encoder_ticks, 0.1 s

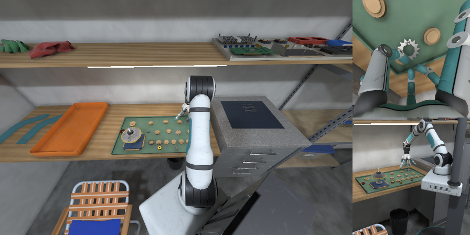R joints 38 40 88 0 51 -11, 531 -369 67, 0 1 -100, 89 -46 0, 22, tips 0 -19 133, 113 -36 129, 11 15 133, -11 15 133, -113 -37 129. Torso joints 632. Base. Camera 8 136 781, 57 -42 -71, -59 -81 0
2483,2508,3054,2052,2631,1924,22,0,-19,133,113,-36,129,11,15,133,-11,15,133,-113,-37,129,632,0,0,2048

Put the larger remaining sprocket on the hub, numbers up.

2482,2515,3049,2052,2630,1925,22,0,-19,133,112,-36,130,11,16,133,-11,16,133,-113,-37,129,632,0,0,2048
